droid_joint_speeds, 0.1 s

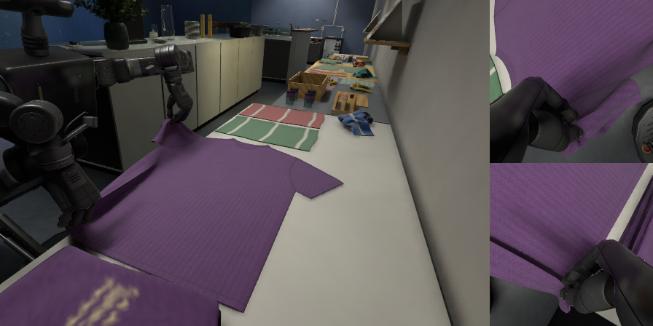R joints -32 130 32 111 104 -57 45, 456 -287 846, -44 0 -90, 90 -1 -44, 0, tips 15 38 125, 22 50 126, 4 50 125, -12 47 122, -28 49 109. L joints 107 56 -79 126 91 -97 68, 389 198 905, -42 1 -91, -91 1 42, 0, tips 14 -36 125, 22 -48 125, 4 -47 125, -12 -47 122, -28 -49 109. Torso joints 169. Base. Camera 949 -618 1249, -28 84 -47, 94 34 5

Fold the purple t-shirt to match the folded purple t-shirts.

[-0.07, 0.06, 0.05, -0.16, 0.15, -0.07, -0.14, 1.00, 0.000, 0.000, 0.000, 0.000, 0.000, 0.000, 0.000, 0.000, 0.000, 0.000, 0.000, 0.000, 0.000, 0.000, 0.000, 0.06, -0.17, 0.04, -0.40, 0.01, -0.08, -0.23, 1.00, 0.000, 0.000, 0.000, 0.000, 0.000, 0.000, 0.000, 0.000, 0.000, 0.000, 0.000, 0.000, 0.000, 0.000, 0.000, 0.000, 0.000, 0.000, 0.00]
